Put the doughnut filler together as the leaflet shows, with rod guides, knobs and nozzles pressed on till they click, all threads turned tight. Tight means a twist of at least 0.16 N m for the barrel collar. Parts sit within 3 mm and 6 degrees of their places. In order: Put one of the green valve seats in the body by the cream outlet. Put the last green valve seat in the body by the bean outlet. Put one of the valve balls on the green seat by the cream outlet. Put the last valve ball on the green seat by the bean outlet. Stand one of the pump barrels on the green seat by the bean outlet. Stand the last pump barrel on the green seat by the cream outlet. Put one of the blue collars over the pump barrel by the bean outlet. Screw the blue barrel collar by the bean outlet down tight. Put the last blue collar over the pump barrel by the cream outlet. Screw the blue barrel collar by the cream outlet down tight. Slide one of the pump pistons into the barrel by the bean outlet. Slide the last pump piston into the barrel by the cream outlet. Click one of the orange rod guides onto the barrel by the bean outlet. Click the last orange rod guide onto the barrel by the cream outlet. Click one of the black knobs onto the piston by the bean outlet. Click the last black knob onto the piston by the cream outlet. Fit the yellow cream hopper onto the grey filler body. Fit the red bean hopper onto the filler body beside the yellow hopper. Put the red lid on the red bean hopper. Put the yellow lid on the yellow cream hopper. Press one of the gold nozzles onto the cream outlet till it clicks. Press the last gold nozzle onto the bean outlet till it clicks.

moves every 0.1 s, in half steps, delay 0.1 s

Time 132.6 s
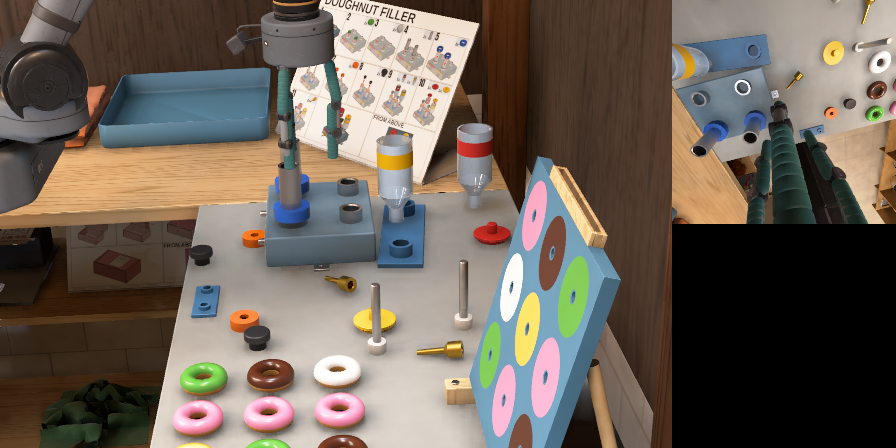C524 R485642629500600500552500415066e436539613

R534524405498480500500
R536524405498480500500
R536524407500480498500
R534524407500480498500
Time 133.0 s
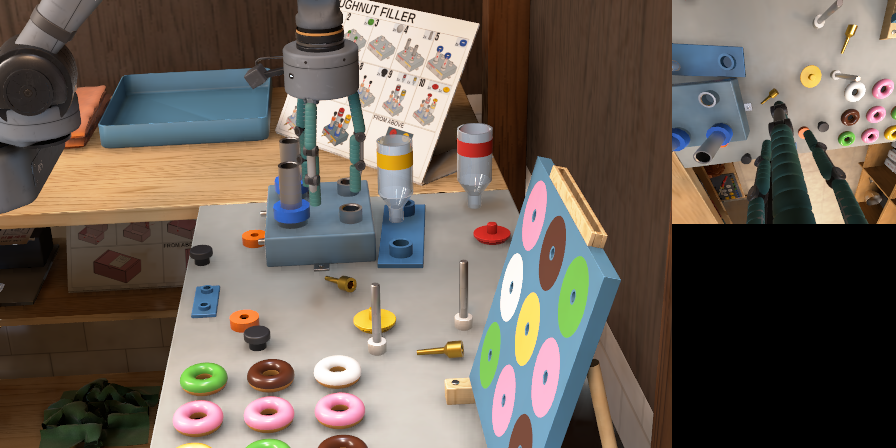C524 R493648608499600500565501424066e442543603

R534522407498480498500
R536522407498480498500
R536524407500480500500
R534524405500480500500
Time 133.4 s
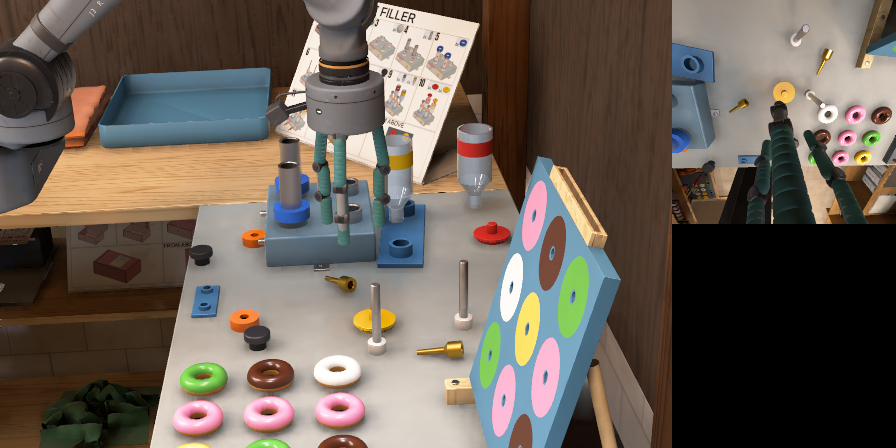C524 R501653588499600500576501435066e448549592

R529520419498482498500
R523514441498486498500
R513508467498492498500
R507504486
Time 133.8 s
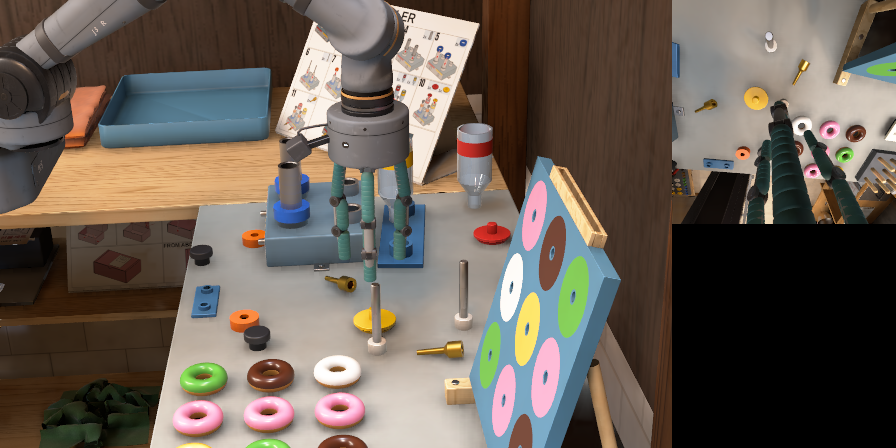C524 R506657572499600500583501445066e454558583

hold
hold
hold
hold
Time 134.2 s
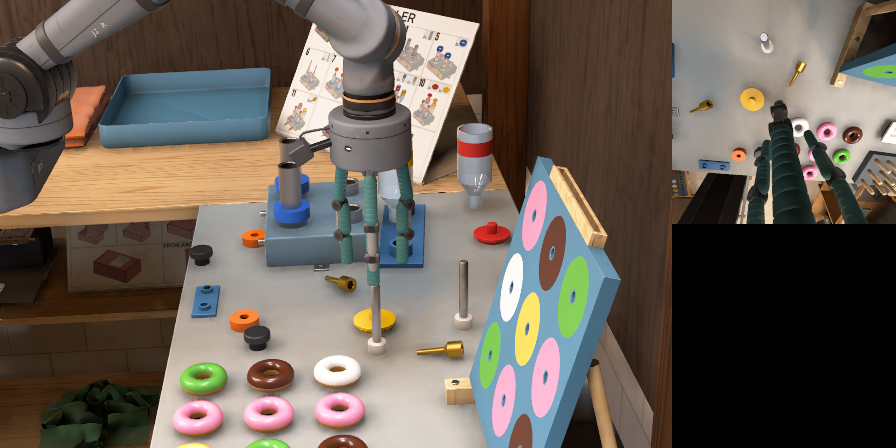C524 R507657571500600500584500445066e454559582

R500514502500500500462
R500528502
R500538500
R500542500
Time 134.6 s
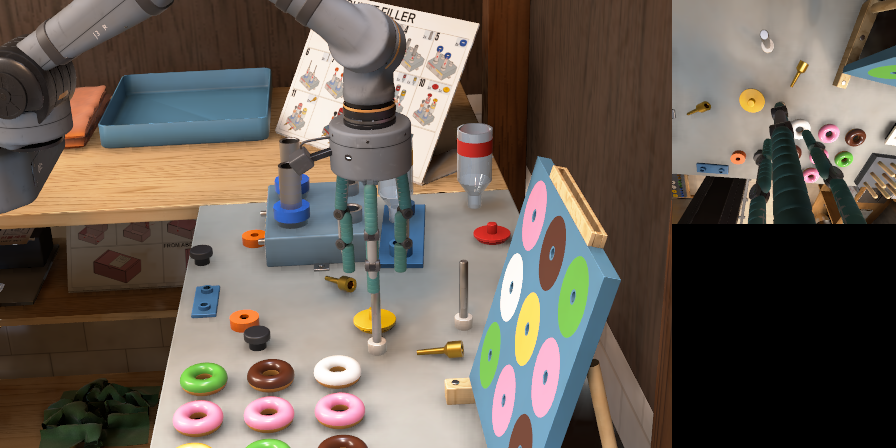C524 R507661571500600500584500445057e455560582

R500542500
R500536500
R500522500
hold
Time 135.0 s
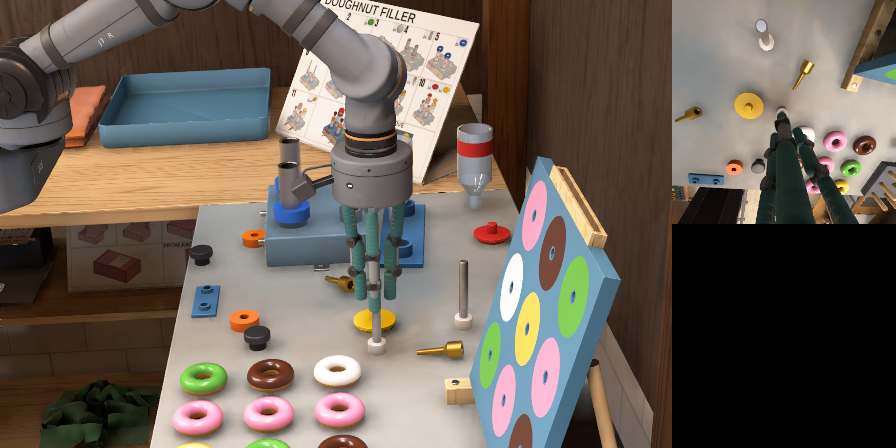C524 R507670571500600500584500445028e458564581

hold
hold
R500500500500500500472
hold
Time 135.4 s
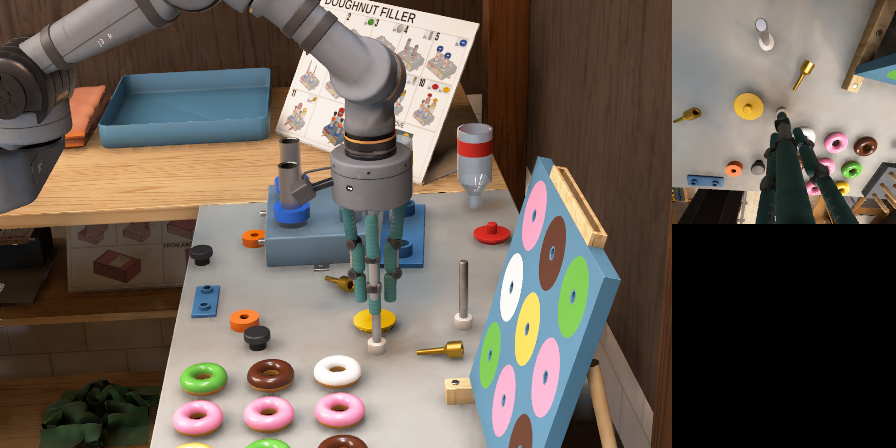C524 R507670571500600500584500445028e458564581

hold
hold
hold
hold
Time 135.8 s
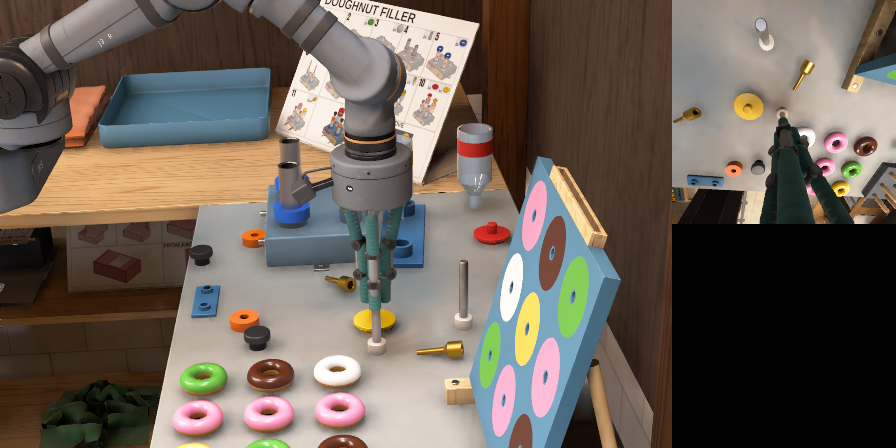C524 R507670571500600500584500445011e458565581

hold
hold
R500486500
R500462502
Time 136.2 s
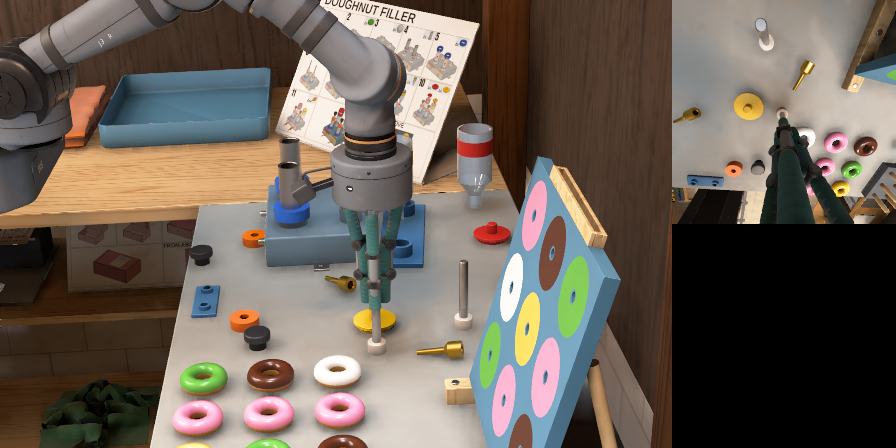C524 R507670571500600500584500445010e458565581

R495436516
R488418538e469456523
R481422563
R476440583
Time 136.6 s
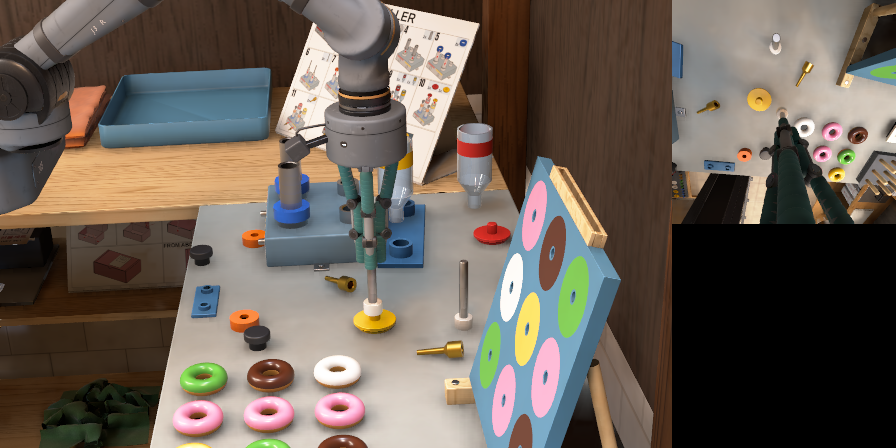C524 R505655577501600499584499445010e453557584

R474456597
R472462603
R472464601
R472464601
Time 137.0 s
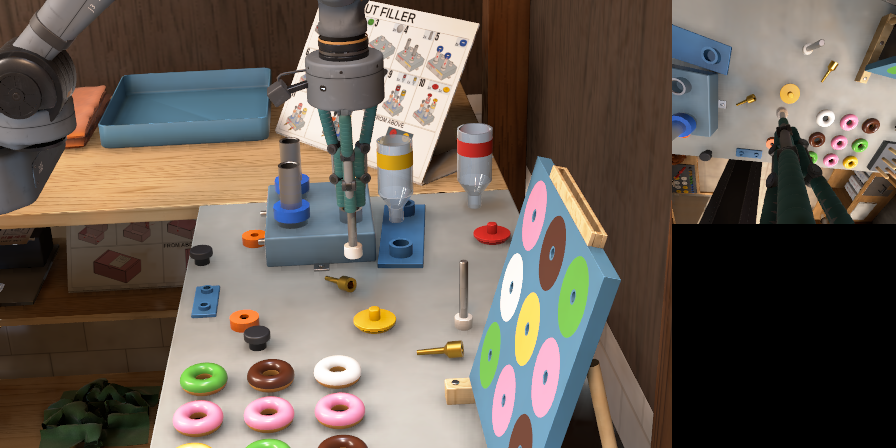C524 R499645598501600499584499445010e446547595

R472466601
R472466601
R472466601
R470464601
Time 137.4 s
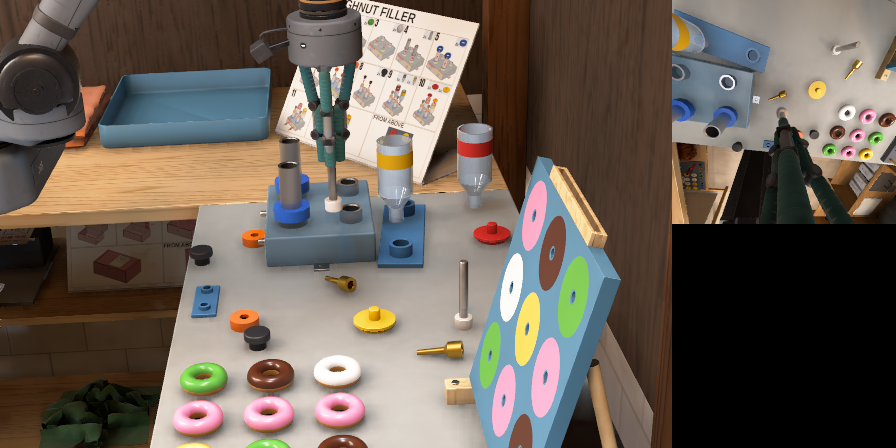C524 R493637620500600499584499445010e440541607

R472464601
R472466601
R474466601
R474464601
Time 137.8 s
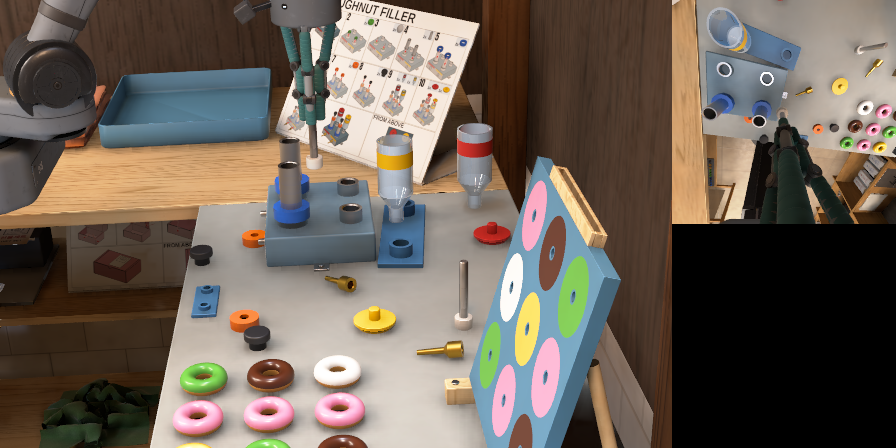C524 R486629643500600499584499445010e435538618

R472464601
R472466601
R474480599
R474504595
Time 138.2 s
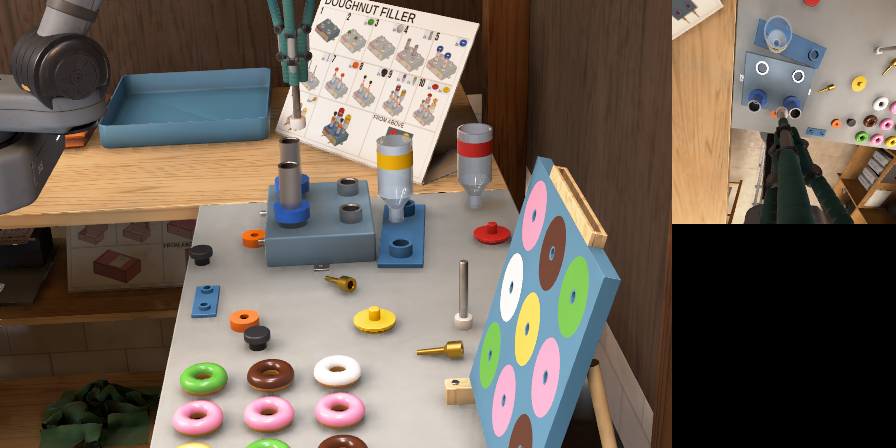C524 R480622665500600500584500445010e433537629

R481526573
R490542538
R496538510
R500520498
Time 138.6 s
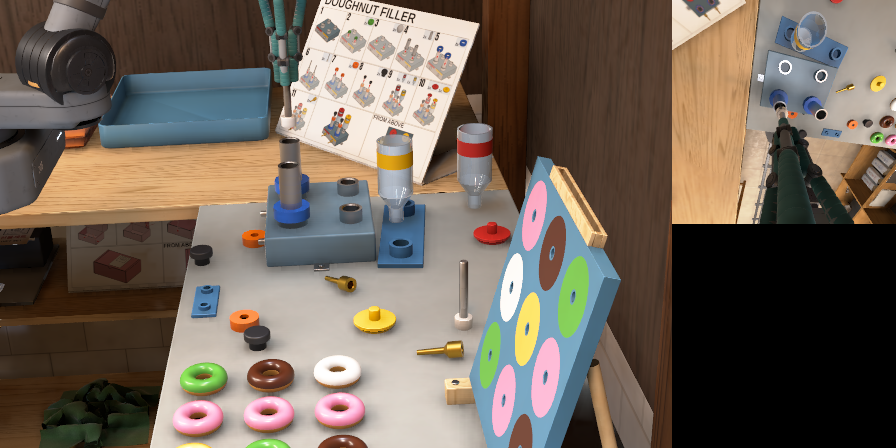C524 R476628679500600499584500445010e434539640

hold
hold
hold
R498510502
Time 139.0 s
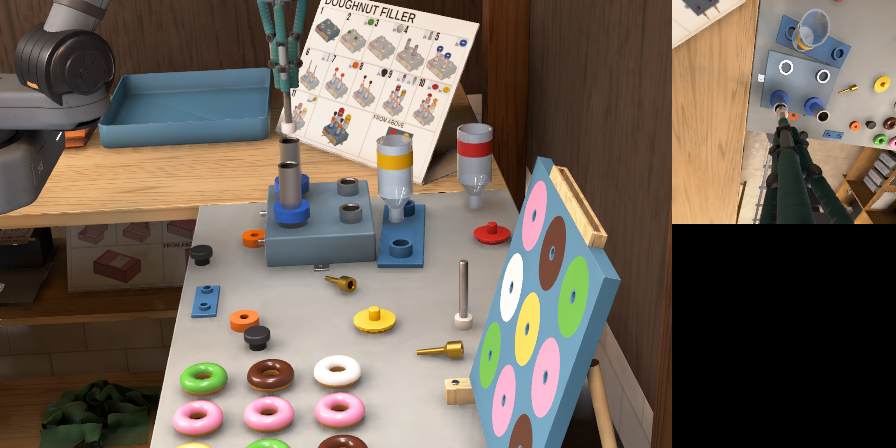C524 R476630678500600500584500445010e434540640

R498522502e504510498
R498526502
R500522500
R500520500
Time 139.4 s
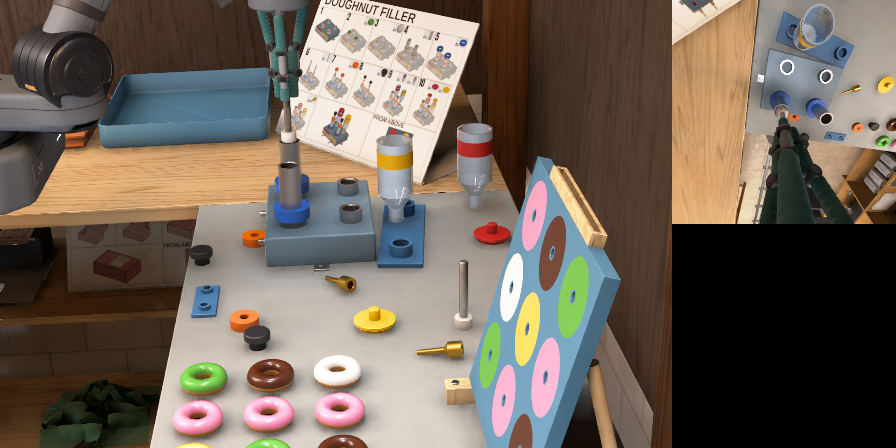C524 R475634679500600500584500445010e435541640

R500518500
R500514500
hold
R500510500
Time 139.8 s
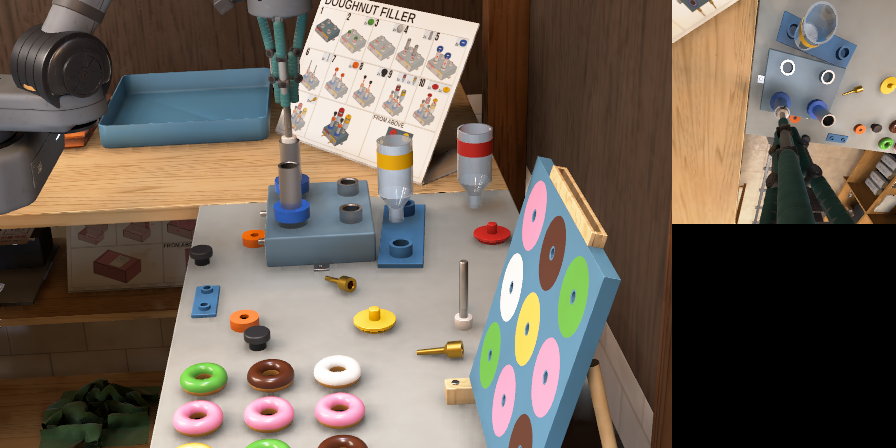C524 R475636679500600500584500445010e435542640

hold
R500512500
R500526500
R500542500
R500552500500500500500
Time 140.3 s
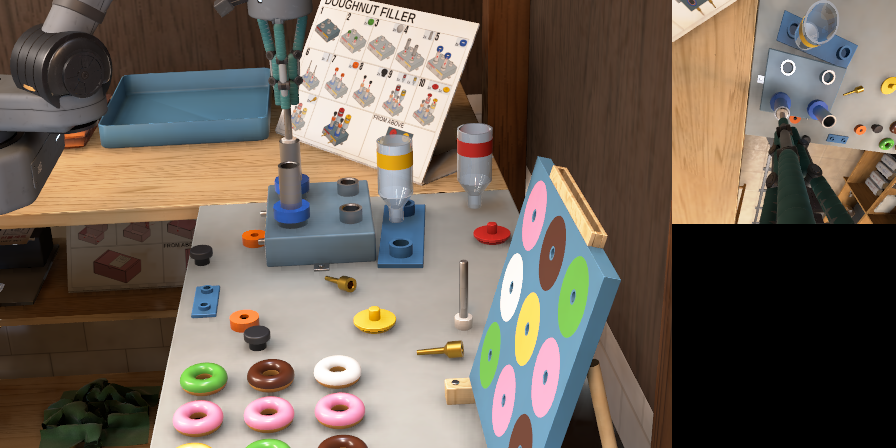C524 R475637679500600500584500445010e436543640

R500556500
R500550500
R500542500
R500526498
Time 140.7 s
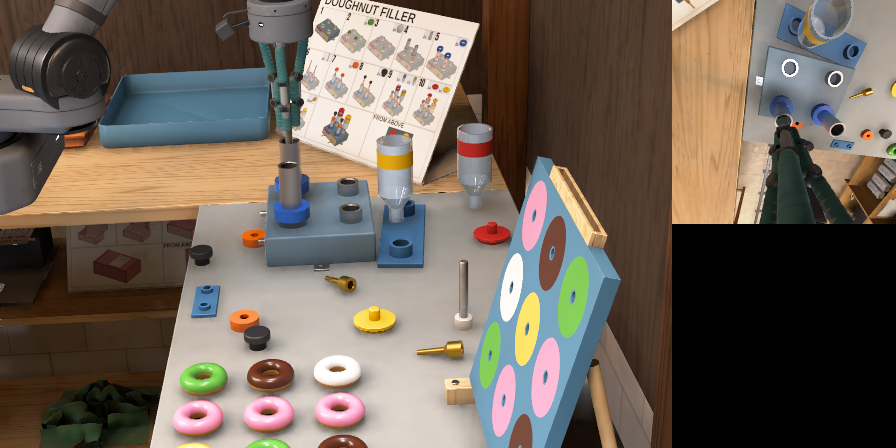C524 R475647679501600500584499445010e438545642

hold
R500508500
R500500500
hold
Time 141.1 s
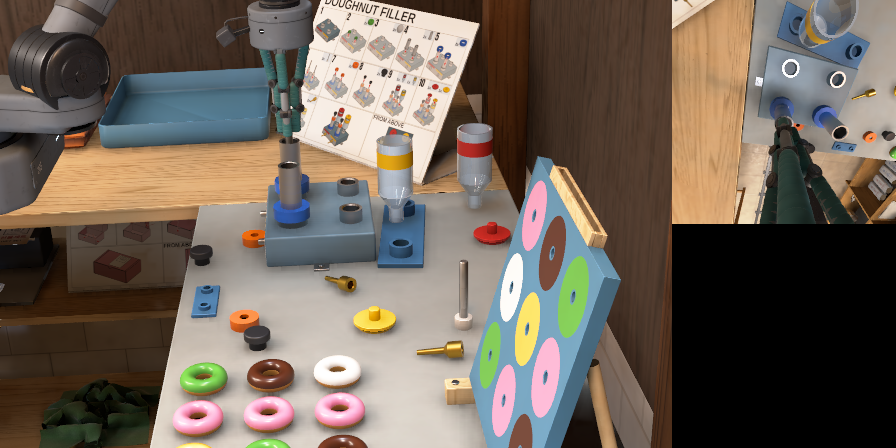C524 R475648679501600500584500445010e438546642

hold
R500500498500500500518
hold
R500500500
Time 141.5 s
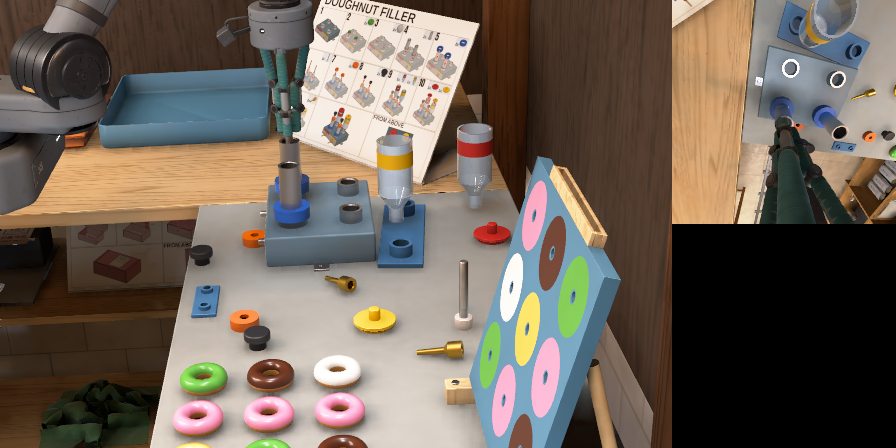C524 R475648679500600500584500445011e438546642

hold
hold
hold
R500496500
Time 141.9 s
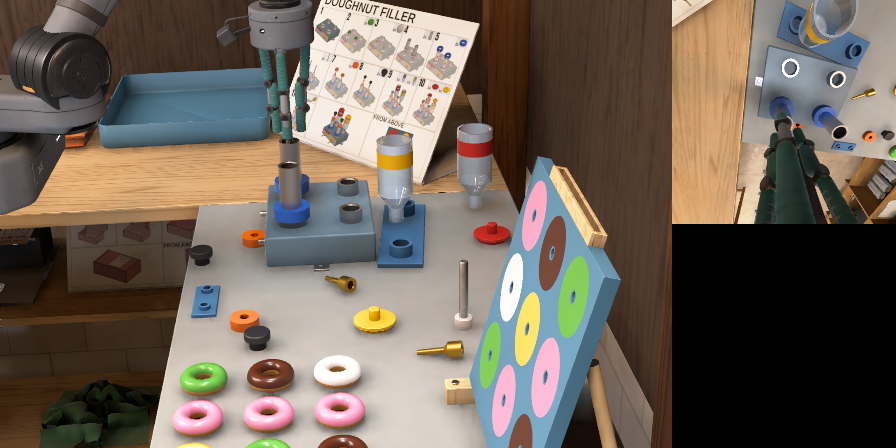C524 R475648679500600500584500445028e438546642

R500476500
R502454496
R511436482500504500500
R524434463500508500500
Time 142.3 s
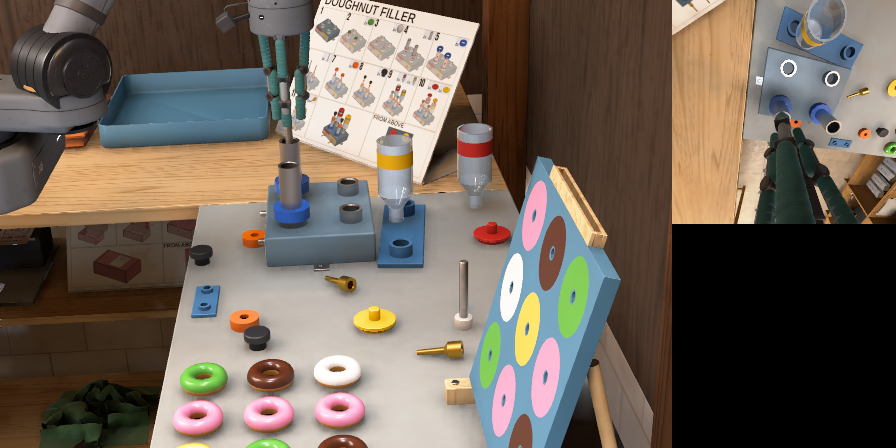C524 R476641678501600500584500445028e437544641

R541462438500512498500
R552498418500516498500
R556518412500516498500
R558522412500516498500
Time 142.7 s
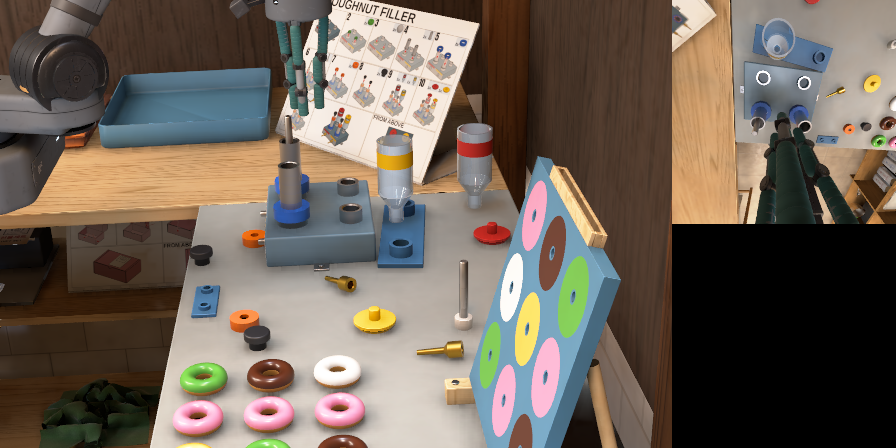C524 R485635663502600501578499437028e437541633

R556520414500518498500
R556520414498518496500
R556520412498518496500
R556518414500516496500
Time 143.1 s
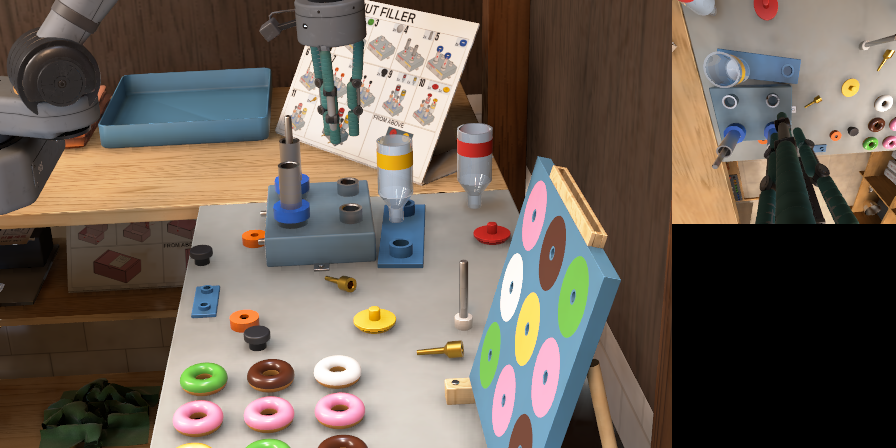C524 R498640644503600500569498427028e444544624

R556520414500516496500
R556520414500518496500
R556520414500518496500
R556520414500516496500
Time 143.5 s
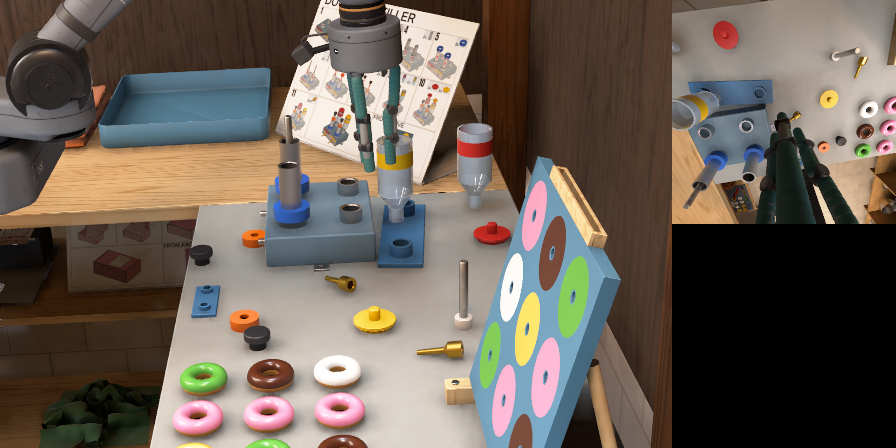C524 R511644625505600500558497419028e451549615

R556518414500516496500
R556518414500518496500
R556520414498518494500
R558520414498518494500
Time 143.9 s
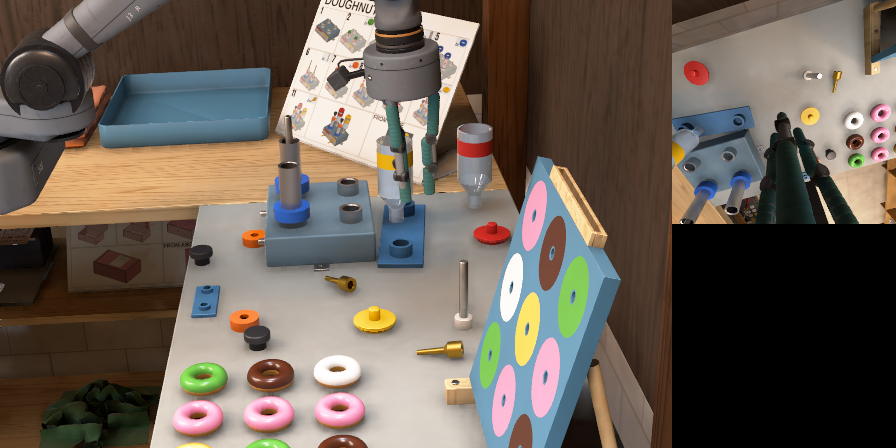C524 R523648606507600500547496412028e460557606

R558520414500516496500
R553522420500516496500
R539528442498512496500
R523530471
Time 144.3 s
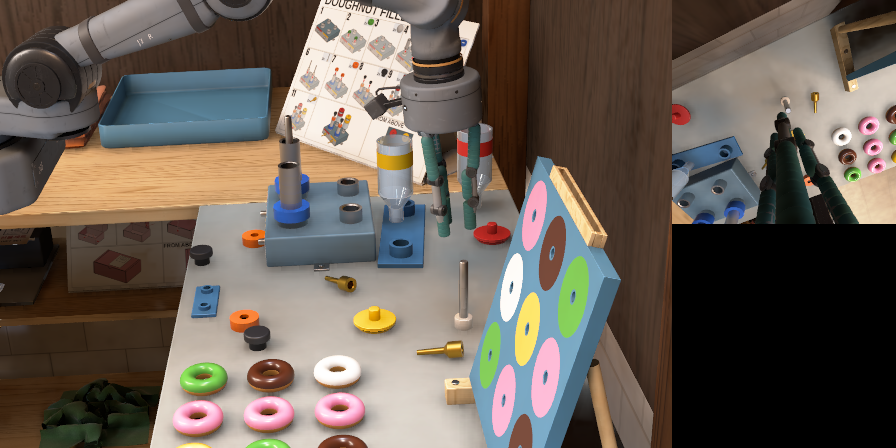C524 R535653588509600499535496406028e469572597

R510520490498502498500
R504506498
hold
hold
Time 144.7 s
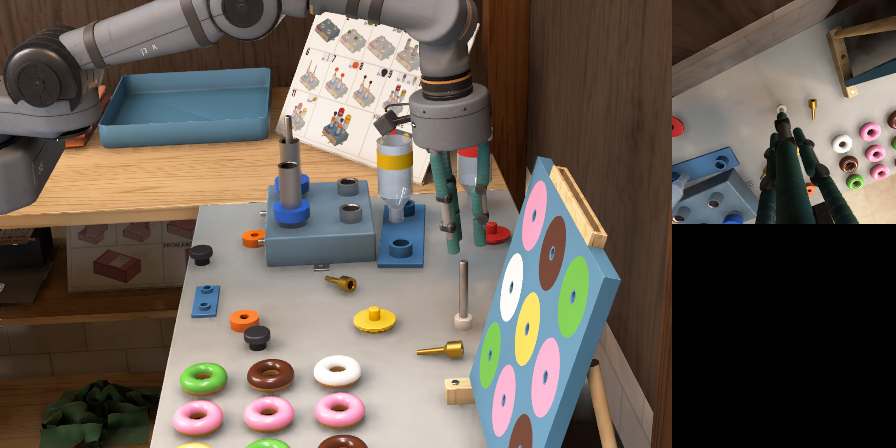C524 R537657586510600498534495406028e471577595

R502516502
R500532502
R500538502
R500532500
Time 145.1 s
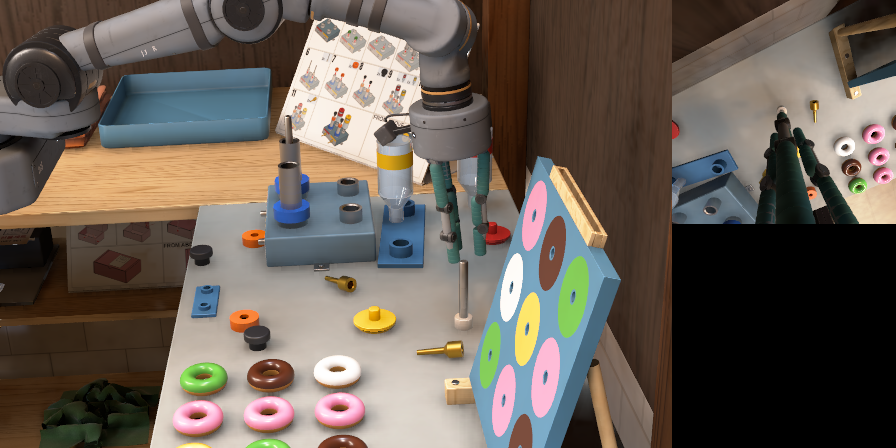C524 R537662586510600498534495406028e472578595

R500520500
hold
hold
hold
R500500500500500500471
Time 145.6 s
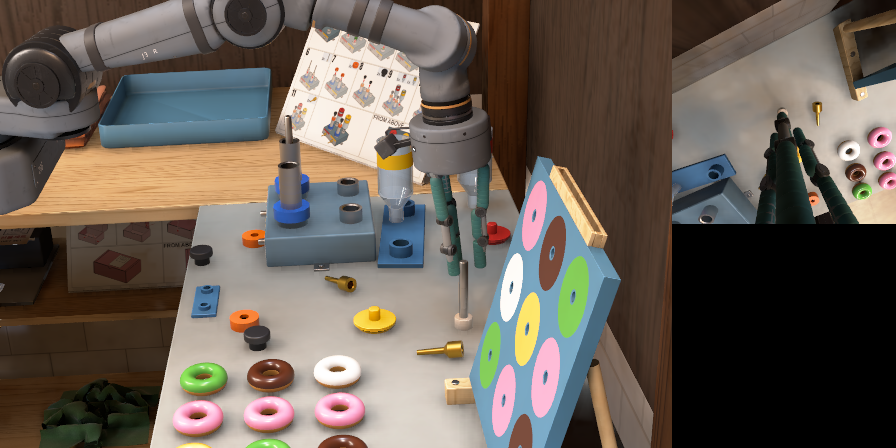C524 R537665586510599498534495406028e472580595

hold
hold
hold
hold
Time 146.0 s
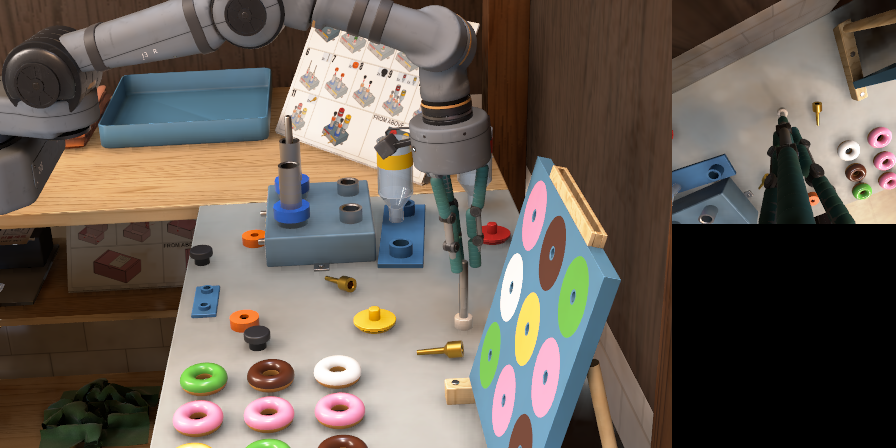C524 R537665586510599498534495406012e472580595

hold
hold
hold
R500486502
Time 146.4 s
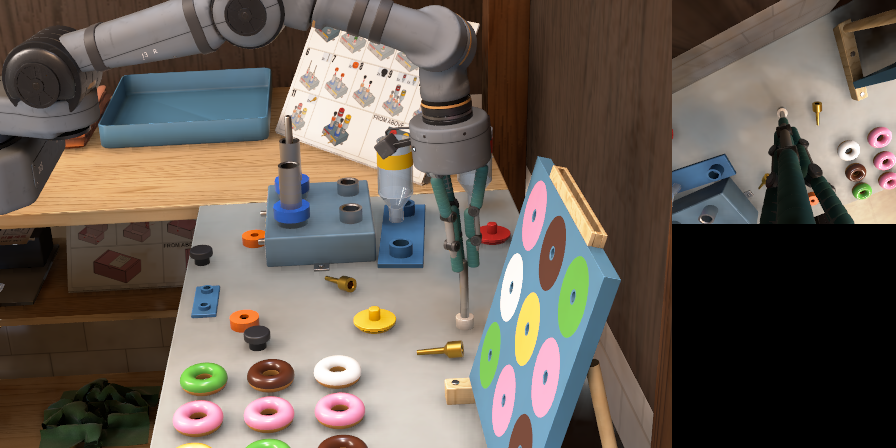C524 R537665586510599498534495406011e472580595

R498464504
R481448519500498500500
R456446546500494500500e457418512
R439448565500492500500
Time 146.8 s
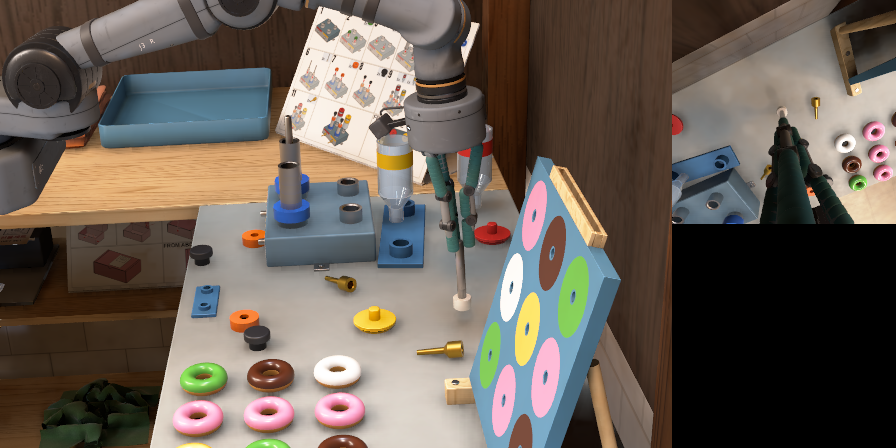C524 R534657589511599498535494406010e470574596

R433450569500492502500
R433454573502492502500
R433456575502492502500
R431456573500492504500
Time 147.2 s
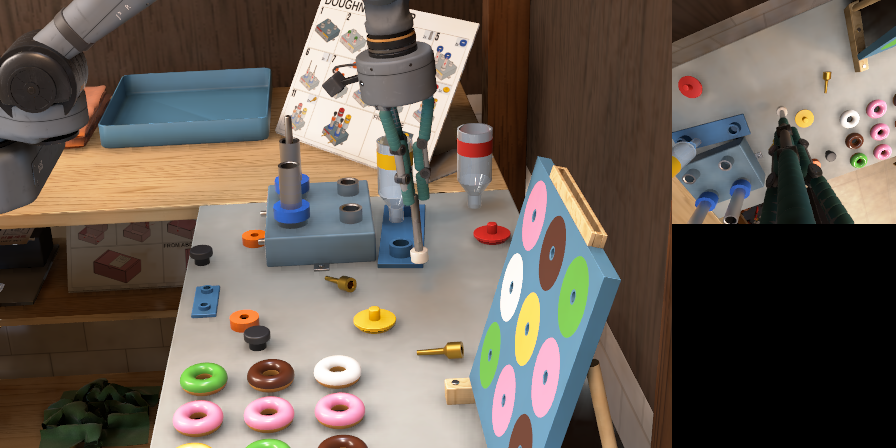C524 R520646605512599499541494409010e457555601

R431454571500492504500
R435456573502492502500
R435456573502492502500
R435454571500492502500
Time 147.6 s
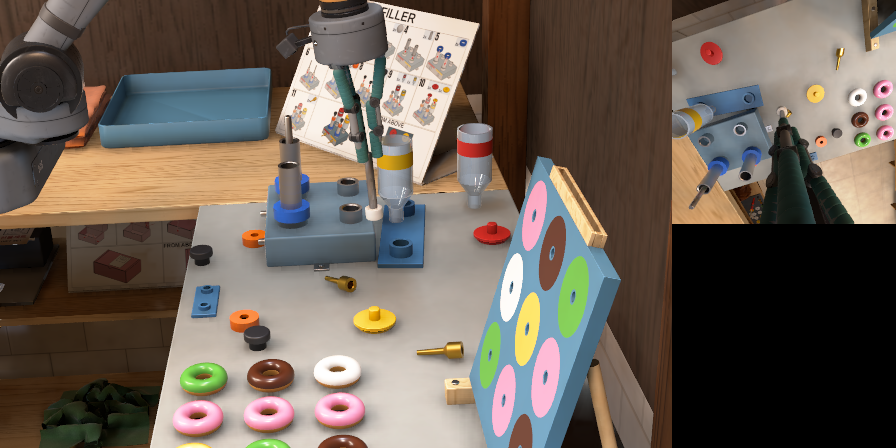C524 R504636620512599500546494411010e444543608

R435454573500492502500
R435456575500492504500
R435456573500490502500
R435458573500490502500
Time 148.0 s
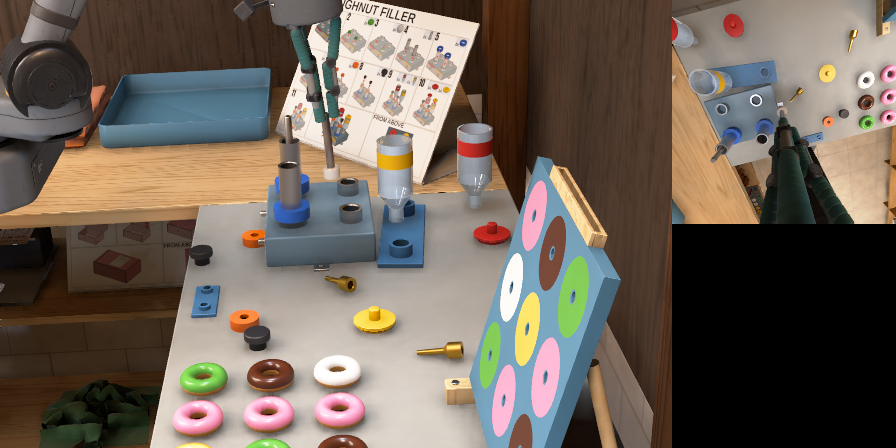C524 R490626636511599500552494415010e431536613

R433464575500492502500
R447486562500494502500
R470518537
R487530513502498502500
